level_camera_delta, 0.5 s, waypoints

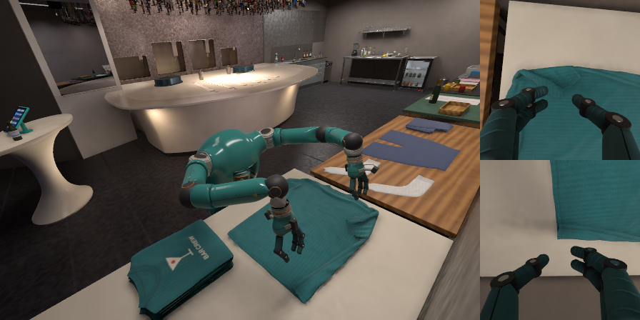R 126 606 466, 19 95 -23, 75 1 66, 32, tips 0 -25 146, 12 24 147, -12 24 147. L 473 606 744, 20 95 -23, -76 0 -65, 36, tips 0 27 146, 12 -26 147, -12 -26 147. Base. Camera 788, -3 48 88, 100 6 0

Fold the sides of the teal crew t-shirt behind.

R510540501496438514502t500500500i500500500m500500500 L502539505499458511508t500504500i500496500m500496500
